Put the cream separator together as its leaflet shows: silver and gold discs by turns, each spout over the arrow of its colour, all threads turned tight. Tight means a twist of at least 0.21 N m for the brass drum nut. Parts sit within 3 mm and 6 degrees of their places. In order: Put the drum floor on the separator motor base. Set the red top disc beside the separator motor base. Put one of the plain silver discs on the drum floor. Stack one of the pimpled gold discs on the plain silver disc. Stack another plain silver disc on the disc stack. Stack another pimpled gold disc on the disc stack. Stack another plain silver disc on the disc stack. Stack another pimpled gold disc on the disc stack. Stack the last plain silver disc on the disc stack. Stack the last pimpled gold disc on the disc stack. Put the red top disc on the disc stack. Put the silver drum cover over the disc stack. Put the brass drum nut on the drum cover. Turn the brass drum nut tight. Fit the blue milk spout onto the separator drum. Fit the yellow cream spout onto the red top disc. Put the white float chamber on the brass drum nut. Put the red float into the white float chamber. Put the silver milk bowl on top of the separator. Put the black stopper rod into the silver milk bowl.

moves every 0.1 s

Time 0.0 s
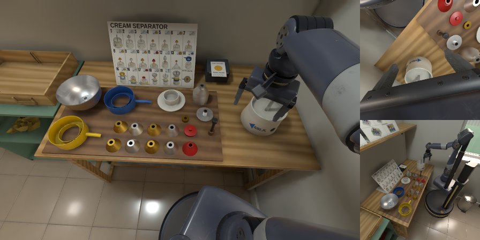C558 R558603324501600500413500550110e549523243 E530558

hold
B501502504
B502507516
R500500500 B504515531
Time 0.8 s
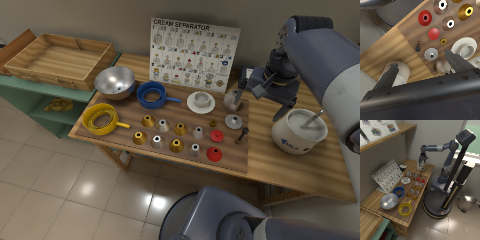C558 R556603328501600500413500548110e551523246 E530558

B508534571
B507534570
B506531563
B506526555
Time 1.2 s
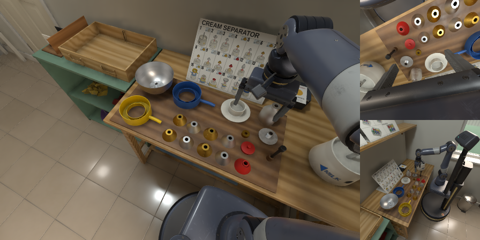C558 R554603324501600500412501548110e549523242 E530558

B505520542
B503513528
B501506513
hold
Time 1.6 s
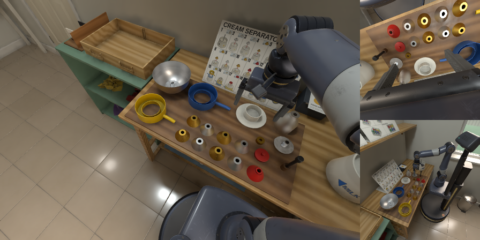C557 R557603325501600500413501550110e548523244 E530558

hold
hold
hold
E493498
E470491
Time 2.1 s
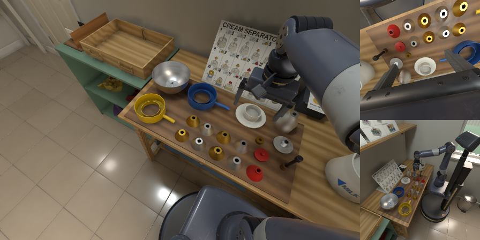C557 R556603325501600500413501550110e548523245 E530558

E439480
E411471
E399468
E411472
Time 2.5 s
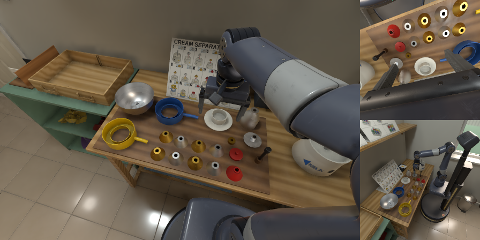C553 R532605334501600500403501525110e545524255 E512552

E440481
hold
hold
hold
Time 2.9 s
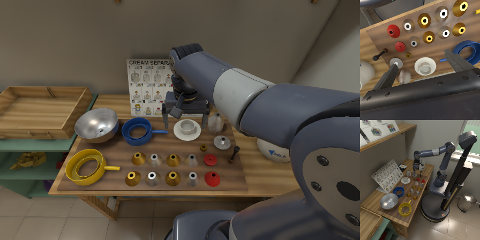C548 R505603341501600501400501500110e538523267 E500548

hold
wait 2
R504499501499497500500
R508500503498493500460
R513506505497488500460
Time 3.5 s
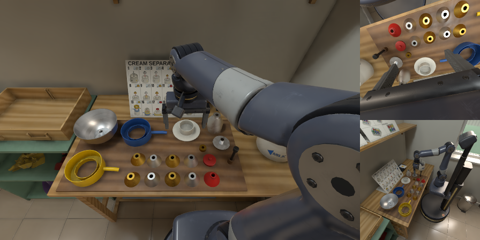C548 R505603341501600499400501494108e537523268 E500548

R516512507496484500460
R518516508495483499460
R518517508495482499460
R518518508495482498460
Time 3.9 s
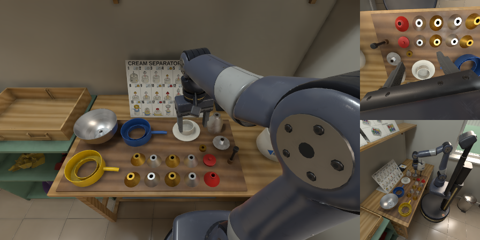C548 R512609345502600492405500469072e535523274 E500548

R519518508496482498500
R519519508496482498500
R519519508496482497500
R519519509496482497500
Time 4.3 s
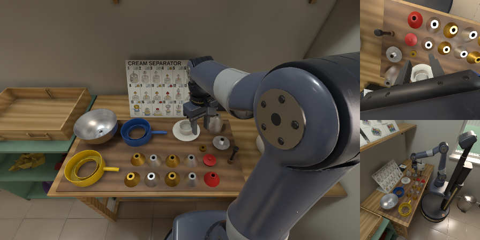C548 R520618348509599487417500445041e534525283 E500548

R519518509496482497500
R520518509496482497500
R520518509497482496500
R519519509497482496500
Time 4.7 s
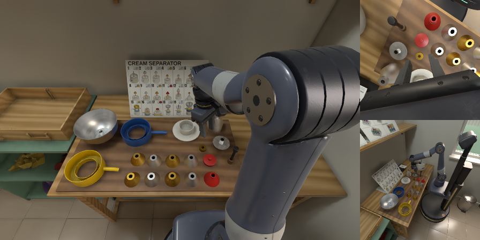C548 R528625353517597485435500424041e533527291 E500548

R519519509498482496500
R519518509498482496500
R519517509498482496500
R519518509498482495500
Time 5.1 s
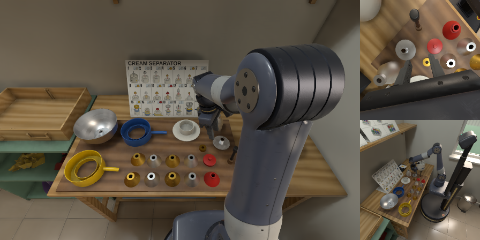C548 R536634357527595487458500409041e533530298 E500548

R519518509499482495500
R520519510499482495500
R519519510499483495500
R518520510500483495500
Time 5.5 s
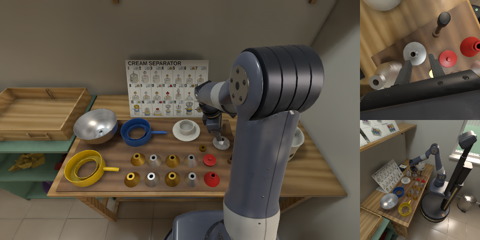C548 R545642362537593493483499401041e533533304 E500548

R517520509500483496500
R512516506500489497500
R506512503500495498500
R502506501501498499500
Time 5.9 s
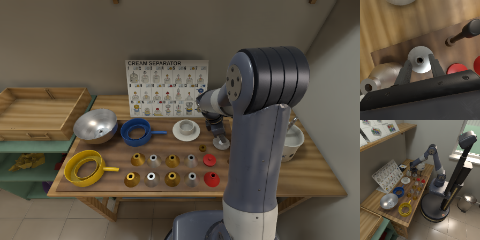C548 R549649365542591500500499400041e533535309 E500548

hold
hold
hold
hold
R501504500
